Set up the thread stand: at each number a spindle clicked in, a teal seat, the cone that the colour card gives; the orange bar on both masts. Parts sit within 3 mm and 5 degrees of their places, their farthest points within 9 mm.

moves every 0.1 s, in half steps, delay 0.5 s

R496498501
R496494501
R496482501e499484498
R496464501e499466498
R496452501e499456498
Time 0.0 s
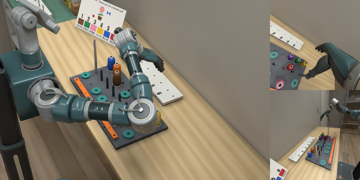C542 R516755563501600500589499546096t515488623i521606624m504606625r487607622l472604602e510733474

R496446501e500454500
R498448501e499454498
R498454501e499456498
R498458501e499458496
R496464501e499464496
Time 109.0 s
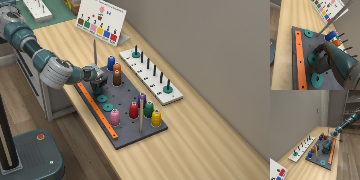C542 R459827610500600500511500599049t515514624i523579625m506579625r490540566l478539560e430731526

Rt501509499i500496500m500497499r500500497l501500497
R498498501
R498486501t500509499i500495499m500495499r500500497l501501497
R496466501i499494499m500494499r500500497l501501497
R497438503500502500500
R503418510500504500500m500495499r500500497l500500498
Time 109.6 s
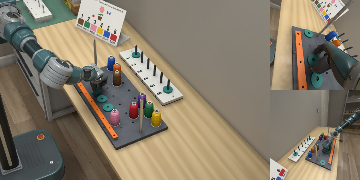C542 R459827610500600500510500599044t515516624i523576625m506576625r490540566l478539559e430731526

R521416529500512500500r500501497l500500498
R539424549500520500500
R555442565500526500500t501509498r500501498l500501498
R563458573498530501500
R563472573498534501500
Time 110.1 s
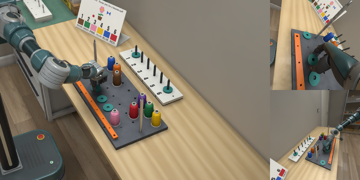C542 R459820610500600500511500599042t515518625i524574625m506574625r490540561l479540555e427729524

R560480570499536498500r500501499l500501499e555496559
R557486567499536498500
R557490567499536498500
R555494567499536498500r499501499
R555496565499536498500
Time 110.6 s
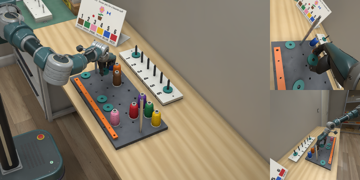C542 R471802623500600500530500595042t515517624i523574625m506574625r490541558l478541552e434728529

R557496565501536498500
R559496566501536498500e536508579
R560498570500536500500e535506590
R563500573499536498500e531508597
R566502576499534498500e524512603
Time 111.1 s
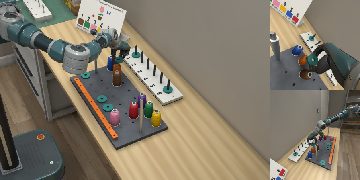C542 R487799641500600499560501580042t515517624i523574625m506574625r490542557l478541551e448728546

R563506573499530498500e516516604
R548512557499522498500e508516585
R530518537499514498500e503514560
R513512517
hold
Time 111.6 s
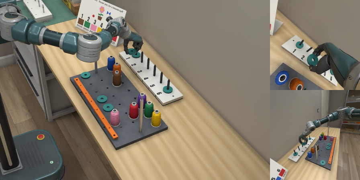C542 R504798660499600500583501556042t515517624i523574625m506574625r490542556l478542551e457731569

hold
hold
hold
hold
hold
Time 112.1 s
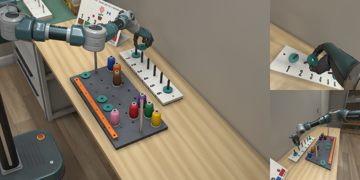C542 R516802673499600499591501540042t515517624i523574625m506574625r490542556l478542551e460734588

R498516499
R499534498
R499538498
R498532499502500499500
R498538499
R496546501
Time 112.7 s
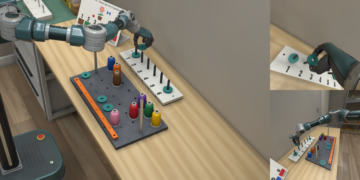C542 R516801673500600500591500541042t515517624i523574625m506574625r490542556l478542551e460734588

R496556501
R496560501e494528521
R498550501
R498532501
R496516501
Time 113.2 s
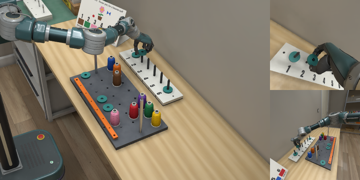C542 R517811672500600500591500540042t515517624i523574625m506574625r490542556l478542551e459739589

hold
hold
hold
Rt500509499
hold
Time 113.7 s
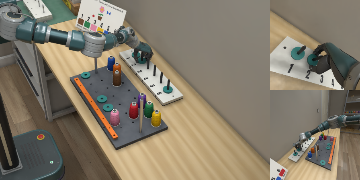C542 R517825672500600500591500541042t515517624i523574625m506574625r490542556l478542551e457746593

hold
R496500499t500505500i500498500m500498500
R496498499t501500500i500501500m500500501
Rt500499500m500501500
R498494501t500499500i500502500m500502500
R498478501t500498500i500502500m500503500
R498456501t500497500i500503500m500503500
R495430497t500495500i500507500m500507500r500499502l500499501
R489416493500502500500r500498506l501498505e509454474
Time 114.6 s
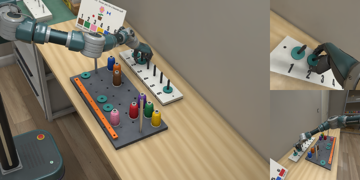C542 R517825672500600501591500540044t515516624i523575625m506574625r490542556l478542551e457746593

R476424468500506500500l500499504
R457444440498510501500l500499503
R447466420498516501500r500500502l500500502
R443476415500518500500r500500502
R442486415501520502500l501500502e482486418
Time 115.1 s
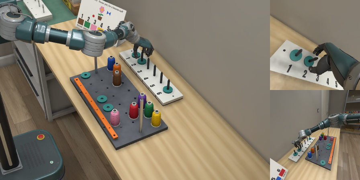C542 R516814672500600501592500540053t515512624i523580625m506581625r490542557l478541552e458742590

R440490416499522502500r500500502
R440494416498522501500r500500502l501500502
R442494415498522501500
R441496413499524502500r500500501
R441498413499524502500l500500501
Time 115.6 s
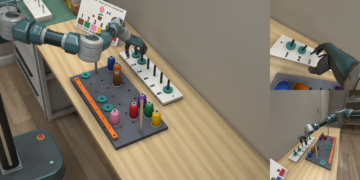C542 R505802654501600501596499528058t515510624i523583625m506583625r490540563l478540557e457734571

R441500413500522500500e459488433
R441500413500522500500
R442500415498522501500
R442502415499520502500
R445506418499518502500
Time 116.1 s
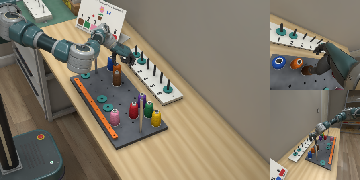C542 R489801630500600500600500507058t515510624i523583625m506583625r490540565l479540559e450732550

R448510424500516500500
R458516442500510500500
R472518462498506501500
R487512483
hold
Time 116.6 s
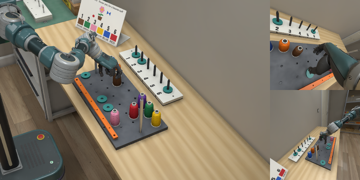C542 R474801607500600501599500488058t515510624i523583625m506583625r490540566l478540559e437730532

R499500502500500500500
R497498503
R496498501
hold
hold
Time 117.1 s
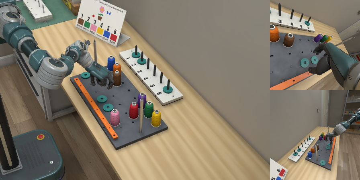C542 R467805595500600500598500481058t515510624i523583625m506583625r490540566l478540559e427729523

R499516502
R497536503
R497556503
R498568501
R498570501
R496562501e520514519
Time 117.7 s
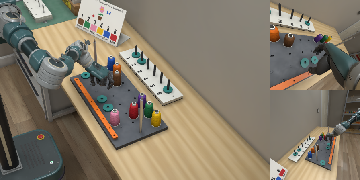C542 R467805595500600500598500481058t515510624i523583625m506583625r490540566l478540559e427729523

R496544501e515510514
R498526501
R496512501
hold
hold
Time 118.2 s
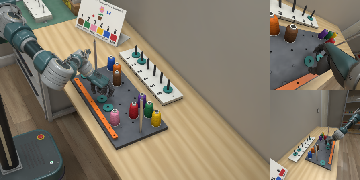C542 R467820596500600500598500481058t515510624i523583625m506583625r490540566l478540559e431734527

hold
hold
Rt500506500i500495500m500495500
hold
Ri500495500
